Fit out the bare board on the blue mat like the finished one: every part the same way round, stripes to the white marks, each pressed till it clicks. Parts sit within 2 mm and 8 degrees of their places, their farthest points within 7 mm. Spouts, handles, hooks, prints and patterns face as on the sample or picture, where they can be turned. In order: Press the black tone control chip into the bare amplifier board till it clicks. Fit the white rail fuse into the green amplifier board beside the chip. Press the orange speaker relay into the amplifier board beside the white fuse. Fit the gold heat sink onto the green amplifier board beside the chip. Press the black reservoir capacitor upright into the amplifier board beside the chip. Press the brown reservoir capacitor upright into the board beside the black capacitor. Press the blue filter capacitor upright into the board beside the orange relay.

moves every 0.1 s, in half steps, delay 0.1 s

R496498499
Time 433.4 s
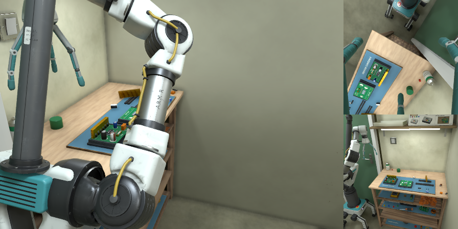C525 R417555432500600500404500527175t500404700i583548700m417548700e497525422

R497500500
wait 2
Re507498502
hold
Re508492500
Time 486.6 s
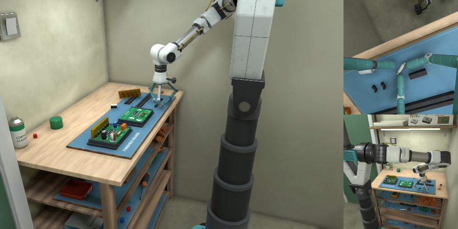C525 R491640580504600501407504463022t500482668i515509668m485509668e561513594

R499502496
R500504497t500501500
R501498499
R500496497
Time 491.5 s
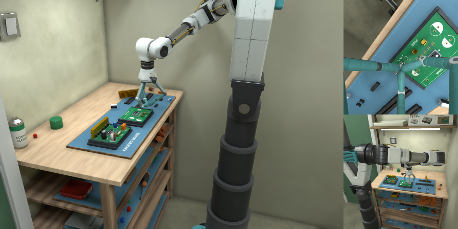C525 R474627546501600501401501512003t500491666i505504667m494505667e546519591

R474508436499526501500
R486522463499516501500
R495526483
R501520496
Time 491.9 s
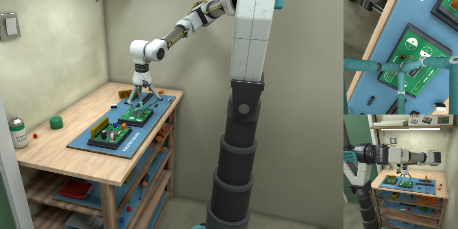C525 R470630536500600500404500527003t500491666i505504667m494505667e537523588

hold
hold
hold
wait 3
R500500497501500499500
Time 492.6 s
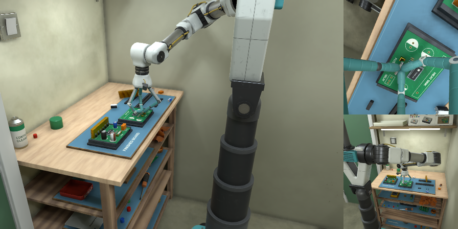C525 R470631536500600500404500527003t500491666i505504667m494505667e537523588

R500502497
R500506497
R501506499
R501506499
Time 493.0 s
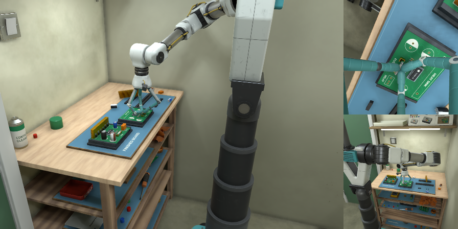C525 R470632536500600500404500527003t500491666i505504667m494505667e536524587

R501506499
R501506499
R501506499
R501508499
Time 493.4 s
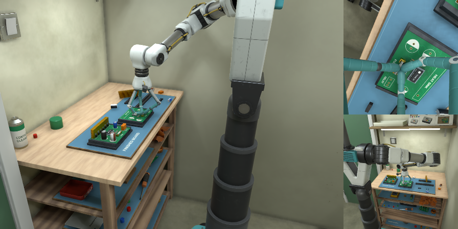C525 R470633536500600500404500527002t500492666i505504667m494504667e536524587

R501510499
R501510499
R501512499
hold
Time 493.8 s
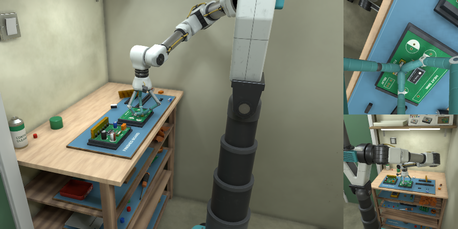C525 R470634536500600500404500528002t500492665i505504667m494505667e536525587

R501498499
hold
hold
hold
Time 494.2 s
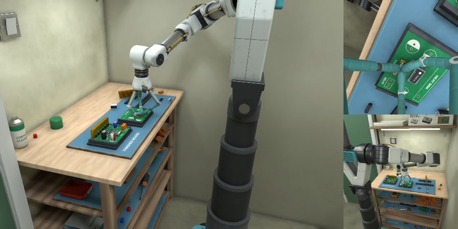C525 R469634536500600500404500528002t500492665i505504667m494505667e536525587

hold
hold
hold
R503502497
R503504497
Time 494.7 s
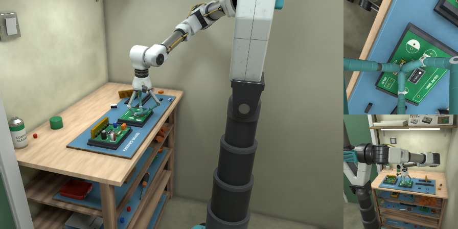C525 R469634536500600500404500528002t500492665i505505667m494505667e536525587

R503508497
R503510497
R504514499
R504518499
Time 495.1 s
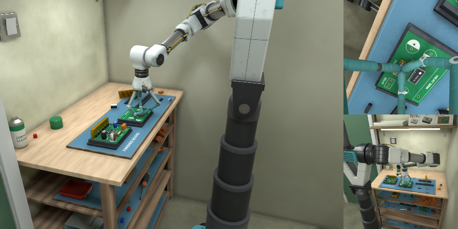C525 R469634536500600500404500528002t500493665i505505667m494505666e536525587

R504520499
R507524499
R507526499
R509528497
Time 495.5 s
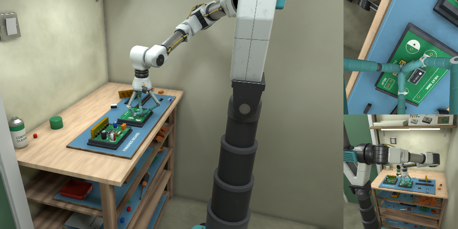C525 R469634536499600500404499527002t500492664i505505665m494505665e536525587

R509528497
R500500500500500500500
hold
hold
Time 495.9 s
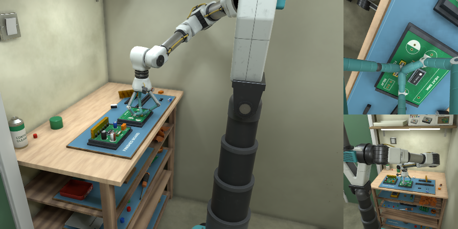C525 R469634536499600500404499527002t500492665i504505665m495505665e536526587

R501502499
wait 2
R501500499t500503500
R501498499t500501500i499498499m500498499
Rt500497501i504500501m496500501
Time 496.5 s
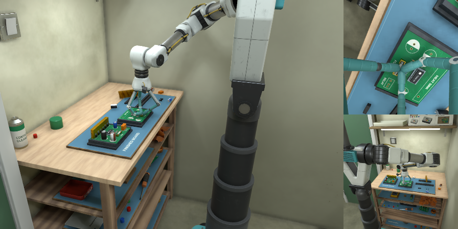C525 R469634536499600500404499527002t500492666i505504666m496504666e536526587

R501496499t500495501i507502501m493502501
Rt500495502i507503501
R503494497i506503502m494503502
R503486497i503501501m496501502
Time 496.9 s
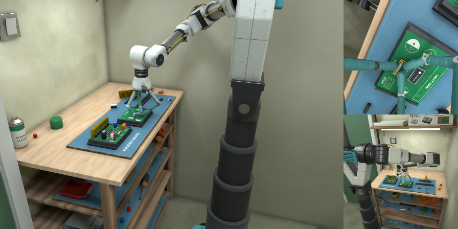C525 R469634536499600500404499527015t500486668i512507667m489507667e536525587

R500474497i501500500m499500501
R500464497t500501500
R500458497i499500499m501500499
R501468496i499500500
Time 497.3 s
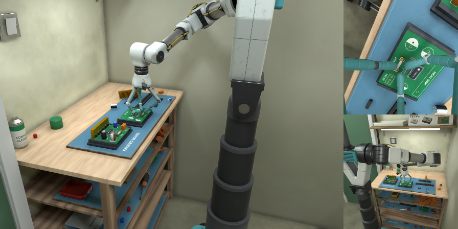C525 R469630536499600500404499527016t500486668i512507668m488507668e537524587

hold
R501494499
hold
hold
hold
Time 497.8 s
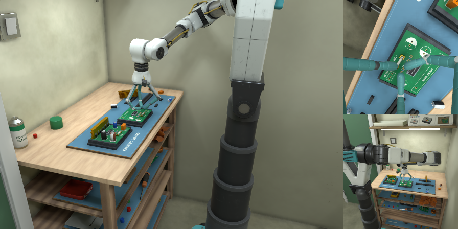C525 R469627536499600500404499527015t500487668i512507668m488507667e538523588

R501468499
R500444497
R500446497
R503470497
hold
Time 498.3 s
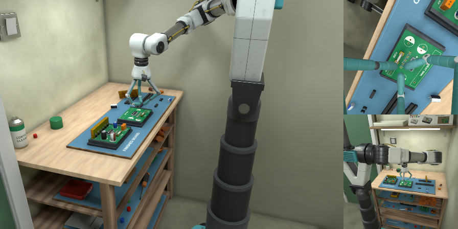C525 R469620536499600500404499527015t500487668i512507668m488507667e539520589

hold
hold
Rt500496504i503501504m498501504
Rt500479519i517510519m483509519
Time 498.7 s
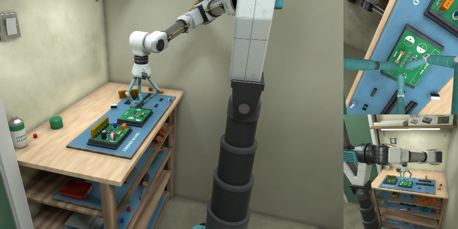C525 R469619536499600500404499527015t500487668i512507668m488507667e539520589

Rt500449530i543525531m457524531
Rt500432525i554531526m446531526
Rt500445511i546526512m454527512
Ri529517501m471517501
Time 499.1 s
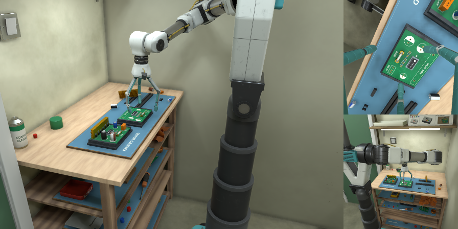C525 R469619536499600500404499527135t500422701i562536701m438536700e539520589

Rt500489499i515509499m485509499
Ri506504499
hold
R505496511503486503500t500506500i495497500m506497500
